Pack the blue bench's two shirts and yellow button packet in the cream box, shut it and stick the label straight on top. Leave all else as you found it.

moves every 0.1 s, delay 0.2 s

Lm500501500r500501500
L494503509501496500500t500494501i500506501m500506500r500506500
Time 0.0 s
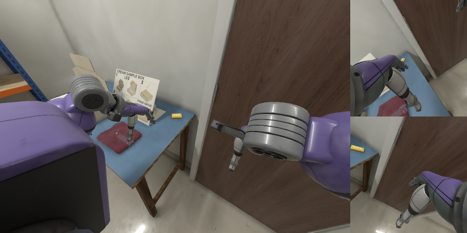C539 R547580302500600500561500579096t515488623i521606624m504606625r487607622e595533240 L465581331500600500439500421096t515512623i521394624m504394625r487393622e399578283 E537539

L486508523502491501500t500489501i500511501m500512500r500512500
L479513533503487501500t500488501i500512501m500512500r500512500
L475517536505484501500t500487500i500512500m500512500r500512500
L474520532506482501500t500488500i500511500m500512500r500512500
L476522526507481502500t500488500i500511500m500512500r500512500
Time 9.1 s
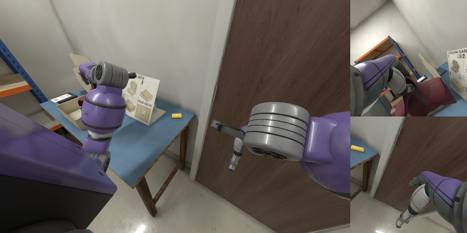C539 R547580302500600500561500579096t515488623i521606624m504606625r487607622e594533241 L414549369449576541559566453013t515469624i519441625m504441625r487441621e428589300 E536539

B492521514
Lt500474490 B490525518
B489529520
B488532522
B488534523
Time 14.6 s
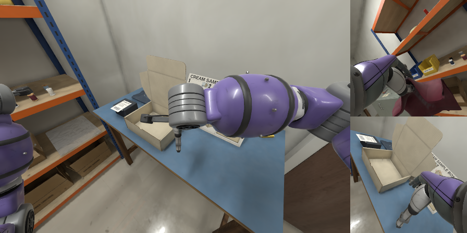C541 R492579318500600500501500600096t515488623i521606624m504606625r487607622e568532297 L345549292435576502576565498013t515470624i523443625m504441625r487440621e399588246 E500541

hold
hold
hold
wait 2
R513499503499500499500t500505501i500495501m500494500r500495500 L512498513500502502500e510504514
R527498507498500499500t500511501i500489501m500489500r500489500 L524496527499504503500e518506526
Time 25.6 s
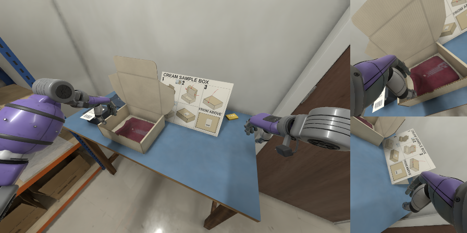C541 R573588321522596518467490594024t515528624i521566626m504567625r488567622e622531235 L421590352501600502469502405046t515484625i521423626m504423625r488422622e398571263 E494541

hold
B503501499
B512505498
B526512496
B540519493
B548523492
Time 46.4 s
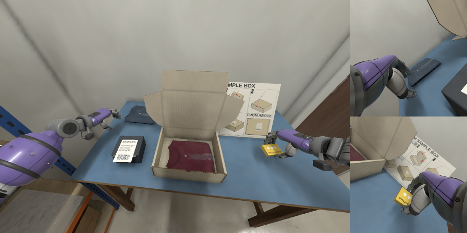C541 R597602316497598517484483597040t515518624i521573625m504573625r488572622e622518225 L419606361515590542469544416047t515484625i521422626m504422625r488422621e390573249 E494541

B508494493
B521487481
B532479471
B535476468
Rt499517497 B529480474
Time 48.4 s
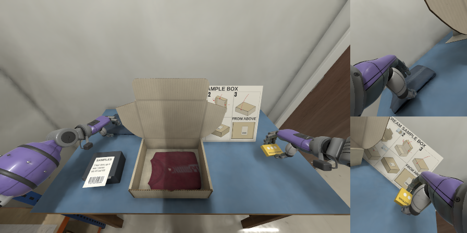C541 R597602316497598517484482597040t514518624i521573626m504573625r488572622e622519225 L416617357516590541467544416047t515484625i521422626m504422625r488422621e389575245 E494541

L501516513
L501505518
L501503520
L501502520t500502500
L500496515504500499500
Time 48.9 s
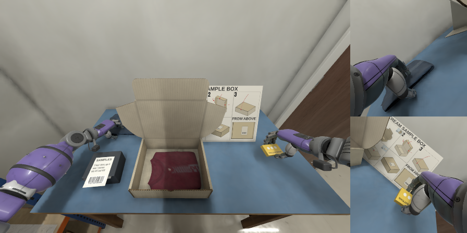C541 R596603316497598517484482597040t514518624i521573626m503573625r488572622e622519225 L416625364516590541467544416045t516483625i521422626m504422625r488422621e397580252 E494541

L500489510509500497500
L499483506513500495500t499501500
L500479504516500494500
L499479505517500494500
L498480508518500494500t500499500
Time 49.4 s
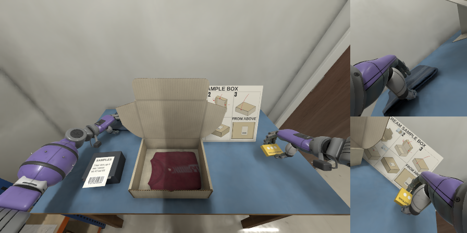C541 R596602316497598517484482597040t514518624i521573626m503573625r488572622e622518225 L417619369522581555471559425048t515485625i521422626m504422625r488422621e402584253 E494541

L498483512518500493500
L499486515516500494500
L500490518513500496500t500499500
L500496519508500498500
L501504517501500500500
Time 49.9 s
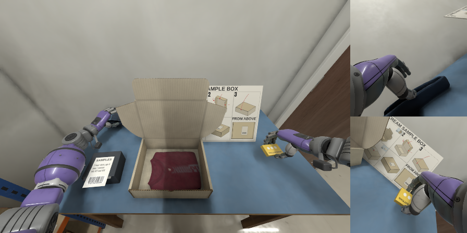C541 R596602316497598517484483597040t514518624i521573626m503573625r488572622e622518225 L416609377530559575479581446047t515484625i521422626m504422625r488422621e415589260 E494541

L502510513496500502500
L501507507496500502500
hold
hold
hold
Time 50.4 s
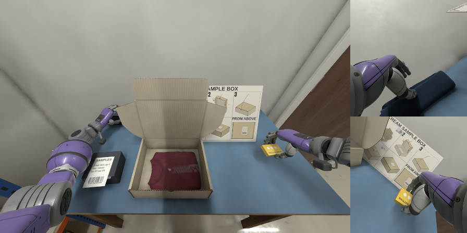C541 R596602316497598517484483597040t514518624i521573626m503573625r488572622e622518225 L417612382529560574478580444046t515484625i521422626m504422625r488422621e418584267 E494541

hold
hold
L500502501496500501500t500495500i500505500m500505500r500505500
L500504501493500502500
L500504500490499504500t500495500i500506500m500505500r500505500
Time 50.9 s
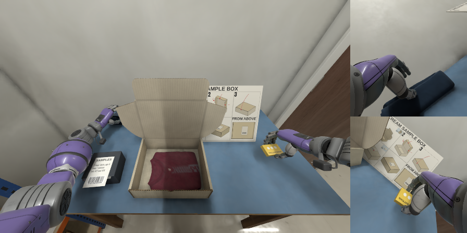C541 R596603316497598517484483597040t514518624i521573626m503573625r488572622e622518225 L417612382529562573477579442044t515483625i521423626m504423626r488423621e417584267 E494541

L500505500488499505500t500496500i500506500m500505500r500505500
L501505500488500505500t500496500i500506500m500505500r500505500
L501505501488501504500t500495500i500506500m500506500r500505500
L500506501488500504500t500495500i500506500m500506500r500505500e487485505
L500506501487500505500t500495500i500506500m500506500r500505500
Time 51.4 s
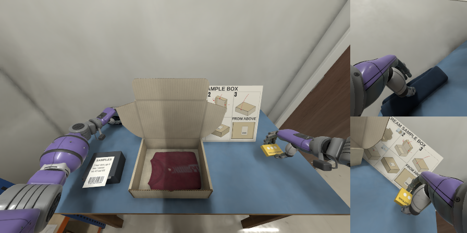C541 R596603316497598517484483597040t514518624i521573626m503573625r488572622e622518225 L417616382523577559472563428028t515475625i521433626m504432626r488431621e412581267 E494541

L500506501487500505500t500495500i500504500m500506500r500505500
L500508500487500505500t499495500i500502500m500506500r500505500
L500511499487500505500t499494500i500502499m501501499r500505500
L500514499487500505500t500491497i500511497m501506497r500506500
L500513499488500504500t502481493i499518495m501510496
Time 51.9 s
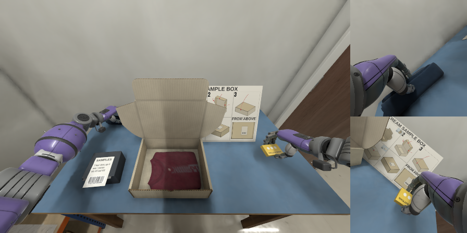C541 R596603316497598517484482597040t514518624i521573626m503573625r488572622e622519225 L417618382516590541467544416020t515469625i521433627m503436627r487439622e408573271 E494541

L500511499490501504500t502474489i499524492m500513495r501505498
L500500499493501503500r501506498
L500486499
L501471501i499521493m501509496r500503499
L502459502501500499500t502472488i499517494m501507497r500502499
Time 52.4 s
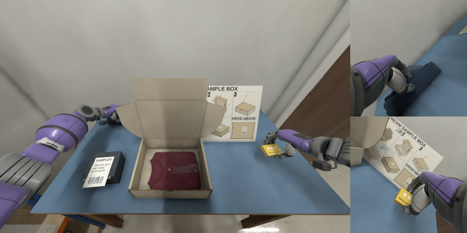C541 R596603316497598517484483597040t514518624i521573626m503573625r488572622e622519225 L417616382511595529465531412016t516469625i521437626m503439625r488443621e408567275 E494541

L501456498502499499500t501478492i499512496m501504498r500501500
L498455493503499499500t501479492
L497456489503499498500t501480493e476488484
L496455486504498498500t502477492i499514496m500506498r500503499
L496455485505498498500t502474490i499515495m500506497
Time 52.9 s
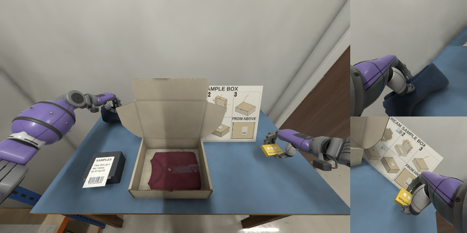C541 R596603316497598517484483597040t514518624i521573626m503573625r488572622e622518225 L416593380512594533467535412016t516470624i521437626m504439625r488442622e398561270 E494541

L496456485505499498500t503472488i499517494m500507497
L496460486504499498500t502475490i499515494m500506497
L496469490503499498500t502478492i499514495m500505498
L498483495502499499500t501480493i500512496
L500494498m501504498
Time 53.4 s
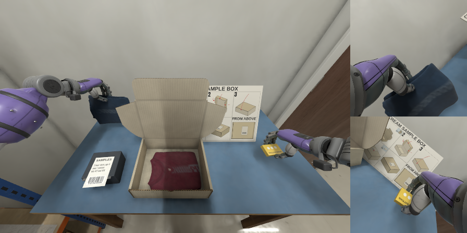C541 R597602316497598517484482597040t514518624i521573626m503573625r488572622e622518225 L414572373513590541471543414016t516469624i521437626m503439625r487443621e388556262 E494541

hold
hold
Rt502518496i499490497m501493498 L500489495503500499500
L500478489506500498500
L499473487507500498500
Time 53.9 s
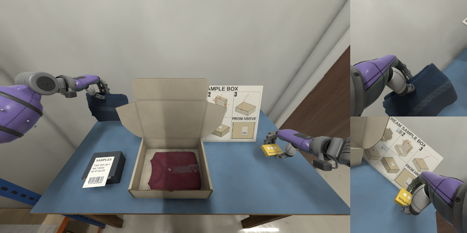C541 R596602316497598517484483597040t515518624i521573626m503573625r488572622e622518225 L414568372514589543472545415016t516470624i522437626m504439625r487443622e387555261 E494541

L499477488506500498500
L500487493
L501495498501500499500
hold
L500500500
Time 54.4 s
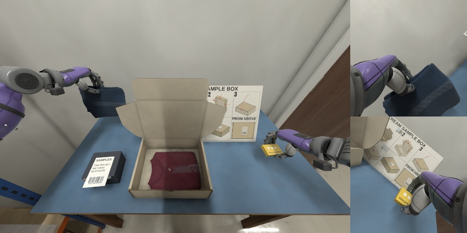C541 R597602316497598517484482597039t515518624i521573625m504572625r488572621e622518225 L414559367516585550473553419016t516470624i522437626m504439625r487443622e383554256 E494541

hold
hold
L499499500
Rt500518496
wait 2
B497501501
B487503503
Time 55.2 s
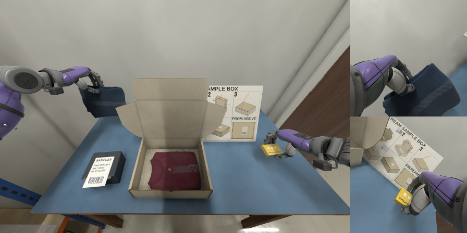C541 R596602316497598517484483597039t515518624i521573625m504572625r488572621e622518225 L414559367517585550474553419016t516470624i522437626m504439625r487443622e383554256 E494541

B474505506
B461507508
B451509511
B442511513
B439511514
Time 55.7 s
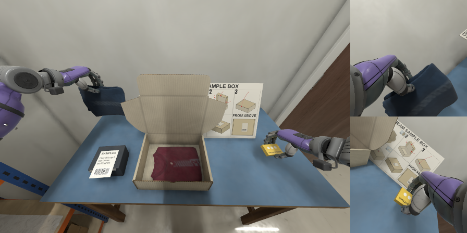C541 R596603316497599517484483597039t515518624i521573625m504572625r488572621e621518222 L414559367516585550474553419016t516470624i522437626m504439625r487443622e383554251 E494541

Lt502479493m500504499r501504498 B438511514
B440511513
Rt499517497i500491499 B445511512
Lr500502499 B454509510
B467506508
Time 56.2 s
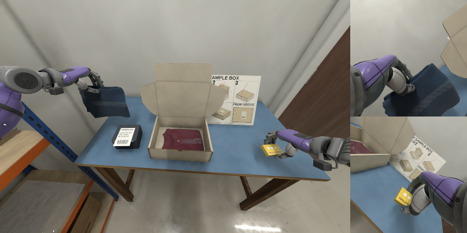C541 R596603316497598517484483597039t515518624i521573625m504572625r488572621e621518223 L414559367517585550474553419016t516470624i522437626m504439625r488443621e383554252 E494541

B479504505
hold
hold
hold
hold
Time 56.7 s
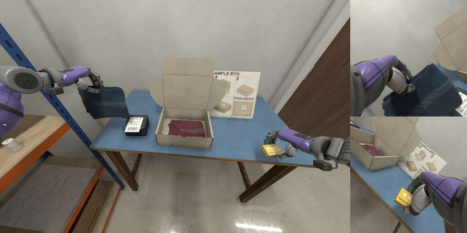C541 R597602316497598518484482597040t514518624i521573626m504572625r488572621e622519226 L414558368517585550474553419016t516470624i522437626m504439626r488443621e383554256 E494541

hold
hold
Rt501518496i500491498
hold
hold
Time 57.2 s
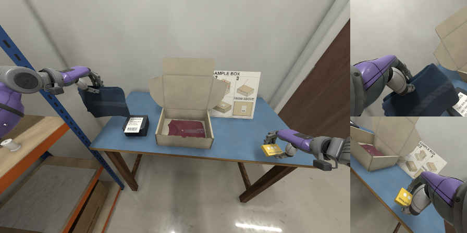C541 R596602316497598517484483597040t514518624i521573626m504572625r488572621e622518225 L414559367517585550474553419016t516470624i522437626m504439626r488443621e383554256 E494541

L502500499501500500500
L512504499506500498500
L525508498512500496500
L539511495515501495500t502477492
L549510493517502494500t501479493
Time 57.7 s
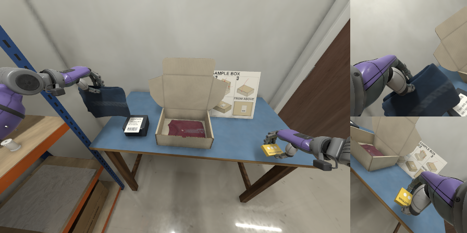C541 R597602316497598517484483597040t514518624i521573625m504572625r488572621e622518225 L416559367517583553474556421016t516470624i522437626m504439626r488443621e383555255 E494541

L554509493517502495500
L555508493515501495500t502476491i499513496
L557505492512501496500t502477492i499512496
L554501493509501497500t501479493
L555499493507502498500
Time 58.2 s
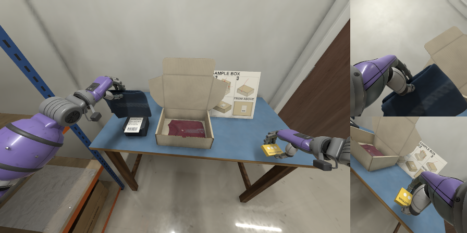C541 R597602316497598517484483597040t514518624i521573625m504572625r488572621e622518225 L444564364527561575480579443016t516469624i522437626m504439626r488443621e398581251 E494541

L556498494505502499500
L557495496
R499500501 L556494498498501500500
R496498505500499500500 L558494500494502502500
R491497510 L558494503492502503500t502478492e537493529
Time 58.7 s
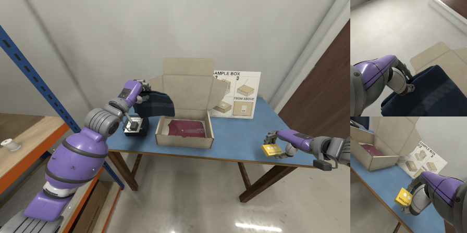C541 R597602316497598517484483597040t514518624i521573625m504572625r488572621e622518225 L471562361530553579481585451016t516470624i521437626m504439626r488443621e417593255 E494541

R487496515499498500500 L557496507488502505500t502475491i499514496m500505498r501503499e526480537
R484494519499498499500 L555500511486502506500t502472489i499515495e517468543
R483494521499498499500 L547511515487501505500t502471488i499516494m500506497e510466538
R482493521500498499500 L535524517490500504500t502470488i499518494m500508497r500504498e510476525
R481493521500497499500 L520537517e510495507
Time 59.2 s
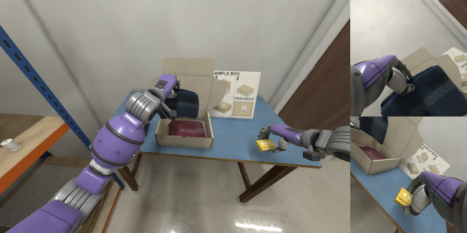C541 R591600323498599516481484597039t514518624i521573625m504572625r488572621e622523232 L504561364528569566473572436016t516469624i521437626m504439626r488443621e436584275 E494541

R482492521499497499500 L507545516501501500500e508511492
R481492521t502518497r499499500 L501551514503501498500e507517485
R482493521500498500500 L500548510501500499500e507515487
R482493521500497499500 L500540499494500502500
R482494521499497499500 L499530488487500505500
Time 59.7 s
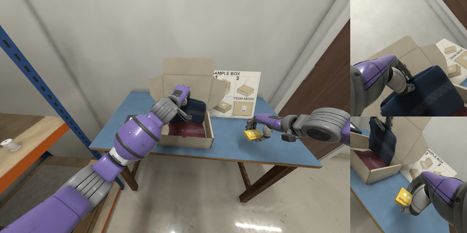C541 R581597334498599514477486596040t515518624i521573625m504572625r487572622e621534241 L512582372527573563472569433015t516469624i522438626m503440626r488443621e441586274 E494541

R482492521499498499500 L498519483483500507500
R481493521500498499500 L498520481481500508500
R482493521500498499500 L499519481481500508500
R482494521499497499500 L499520482482500507500r500503499
R483494520 L500524484482500507500
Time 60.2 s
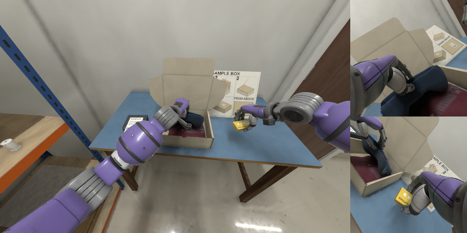C541 R573593344499599513472487595039t515518624i521573625m504572625r487572622e618543251 L511596365519587546466549420015t516469624i522438626m503440626r488443621e440585275 E494541

R484494519500498499500 L500528486482500507500
R487495516500498499500 L500528489484500507500
R490496511 L500525491488501505500
R494498506 L500516495493500503500
Rt500518496r501498500 Lt503473489i499517494m501507497r501503499
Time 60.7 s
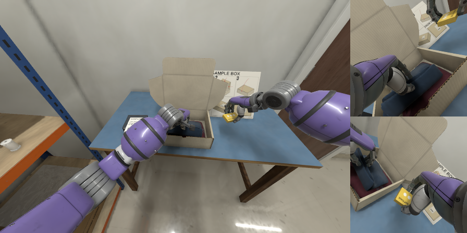C541 R564590354500599512468489594039t515518624i521573625m504572625r487572622e612550263 L510609356507598516462517409015t516469624i522438626m503440626r487443621e443583277 E494541

Lt503471488i499519493m501509496
Lt502477491i499516495m501507497
Lt502482494i499513496m501506497r500502499
Lt501488496i499510497m501504498
R501500501 Lt501492498i499508498m500503499r500501500
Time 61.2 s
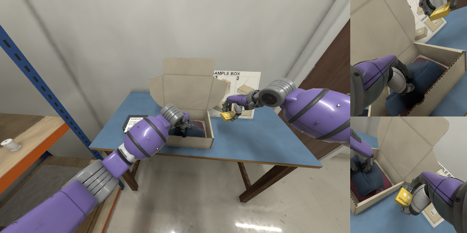C541 R563590356500599512468489594039t515518624i521573625m504572625r487572622e610551265 L510612355504599510462511408015t516468624i522437626m503439626r488442621e444582278 E494541

hold
L500505498
hold
hold
hold
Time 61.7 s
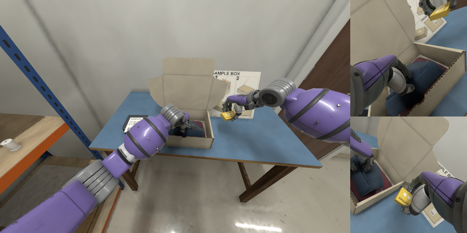C541 R563590356500599512468489594039t515518624i521573625m504572625r487572622e610551265 L510612355504599510462511408017t515469624i521436626m503438627r488441622e444582278 E494541

L500491503505500498500e494499500
L500476507510500496500
L501461512515500494500i500507498
L501458514517500493500
L501460517518500493500
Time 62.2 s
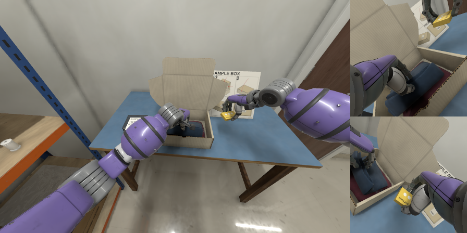C541 R563590356500599512468489594039t515518624i521573625m504572625r487572622e610551264 L510603358509597523462525411017t515470625i521437626m504439626r488442621e441582278 E494541

L500461520518500493500
Rt499517497 L501463521518500493500
L501465523518500492500
L502475526517500493500
L502484530516500493500
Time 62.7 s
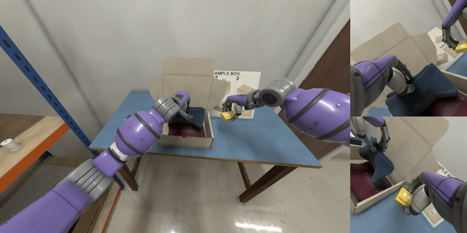C541 R563590356500599512468489594040t515518624i521573625m504572625r487572622e610551264 L511585368521585549467553422017t516470625i522437626m504439626r488442621e440581278 E494541

L502493530514500494500
L502500526512500495500
L502508515
L500515503
L499515491499500501500
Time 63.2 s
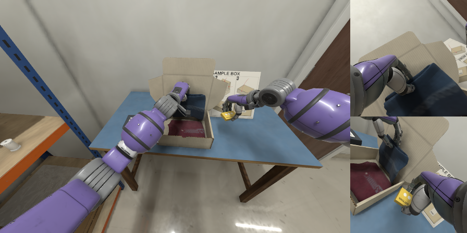C541 R563590356500599512468489594040t514518624i521573625m504572625r487572622e610551264 L513579383529567568474574438017t516470625i522437626m504439626r488442621e447582278 E494541

L498516483496500502500
L498515478493500503500e486507493
L499516476490500504500t502490497m500503498
Rt501518496 L498519475488500505500i499507498
L498520475487500505500t501490498
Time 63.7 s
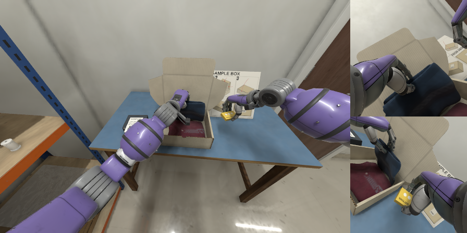C541 R563590356500599512468489594040t514518624i521573625m504572625r487572622e610551265 L512587375526574562471567432017t516470625i522437626m504439626r488443621e442586275 E494541

L499522476485500506500
L499522478484500507500
L499523481483500507500t500490497
L499525483483500507500
L500525487483500507500
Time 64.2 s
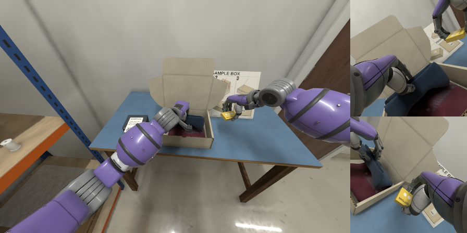C541 R563590356500599512468489594040t514518624i521573625m504572625r487572622e610551264 L511598363518589543466546418016t516470625i521437626m503439625r488443621e439586273 E494541

L500524489483500507500
L500522492485500506500
L500518494488500504500
L500511497493500503500m501502500e503494505
hold
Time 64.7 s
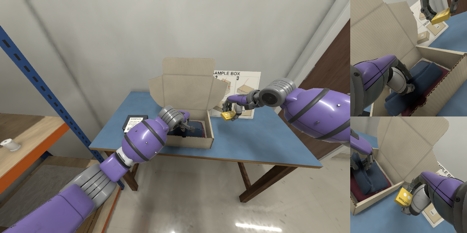C541 R563590356500599512468489594040t514518624i521573625m504572625r487572622e610551264 L510611356507599516462517409015t516468624i521437626m503439625r488443621e442584276 E494541

Lt501493498
hold
L500505498499500500500t500495499i500506499m500503499
Lt500498500i500502500m500501500r500501500
Lt500501500i500499500m500499500r500499500
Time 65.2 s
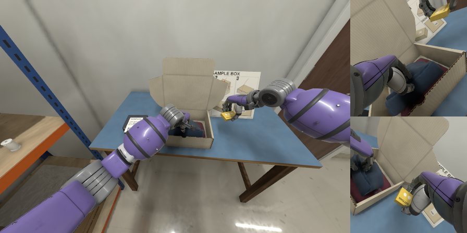C541 R563590356500599512468489594040t514518624i521573625m504572625r487572622e610551265 L510612355505599512462513409015t516468624i521436626m504438626r488442622e443582278 E494541

Lt500501500m500499500r500498500
Lt500502500i500499500m500498500r500498500
Lt500503500i500498500m500498500r500498500
Lt500507500i500495499m500493499r500493500
Lt500512500i500490498m501490498r500485500
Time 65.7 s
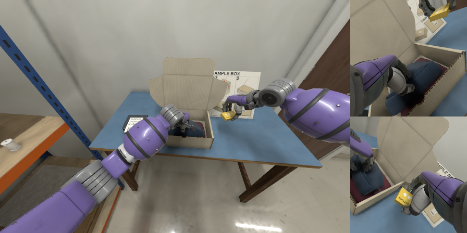C541 R563590356500599512468489594040t514518624i521573625m504572625r487572622e610551265 L510612355505599512461513409020t516469624i521433627m504435626r488439622e443582278 E494541

L500503500t499510500i500490498m501488498r501485499
Lm500494500r500491499
Li500500501m500499501r500498500
Li500503501
hold
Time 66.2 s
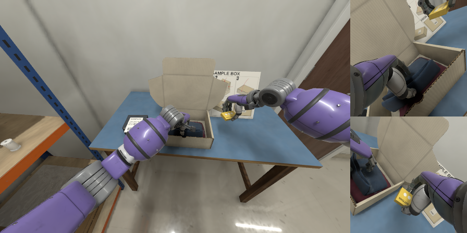C541 R563590356500599512468489594040t514518624i521573625m504572625r487572622e610551265 L510613355505599511461512408044t515481624i521422625m504423625r488423621e443583277 E494541

Lr500501500
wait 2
L500497500
L500483500502500499500
L499468500505500498500
L497458498509500496500
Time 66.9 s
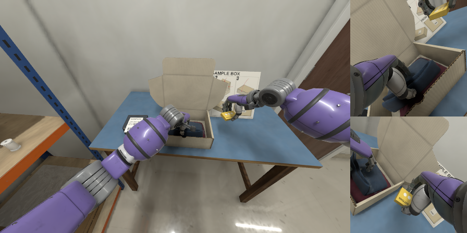C541 R563590356500599512468489594040t514518624i521573625m504572625r487572622e610551264 L510610355505599512461513409042t515482624i521424626m504424625r488424622e443582278 E494541

L494453497512499493500
L482463500511498489500
L468475505507496485500
L457484510502495482500e465505485
Rt502518497r500497499 L454487514499496481500
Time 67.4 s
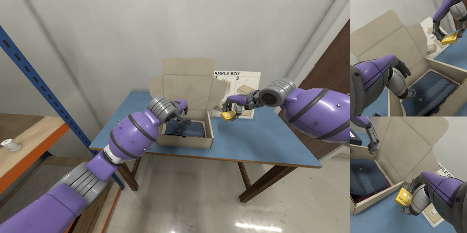C541 R563590356500599512468489594040t514518624i521573625m504572625r487572622e610551265 L503590356520594529469534411042t515482624i521424626m504424625r488424622e433584275 E494541

L451487518498496481500
R498500501 L451486520496495482500
R487501503 L451484522495495482500
R473502505 L454483524495496482500
R462503507 L455483527494496481500
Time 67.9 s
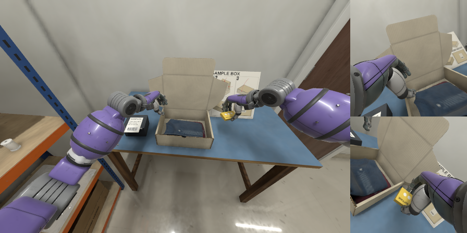C541 R561590357500599512468489594040t516518624i521573625m504572625r487571621e609552266 L479582365548583527488537408042t515482624i521424626m504424625r488424622e418582270 E494541

R456502508 L457483528494496481500
R454502508 L461483528495496481500
R455503508e473509525 L465484528495496482500
R455503508t499518496m500494498r500499500 L470484530496496482500
R455503508 L475485531496496482500
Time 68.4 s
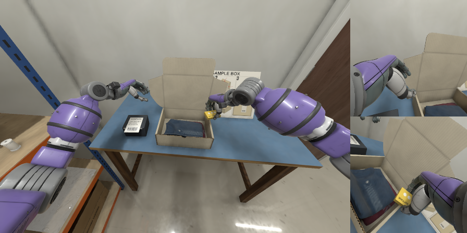C541 R539591361500599512468489594040t516518624i521573625m504572625r487571621e597558278 L459572380572565523506527404042t515482624i521424626m504424625r488424622e416573276 E494541

R454503508 L482487532497495482500
R455502509 L488488531497494482500
R462502507 L495492527497494485500
R469502505500499500500 L499493523498494487500
R484500503 L501498513499496493500
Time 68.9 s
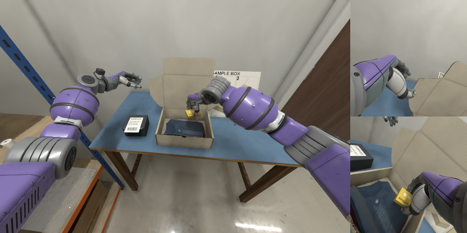C541 R515593366500599511468489594039t515518624i521573625m504572625r487572622e580562290 L451564396588540526521516404042t515482624i521425626m504424625r488424622e424559287 E494541

R494500501
L500500501
hold
hold
hold
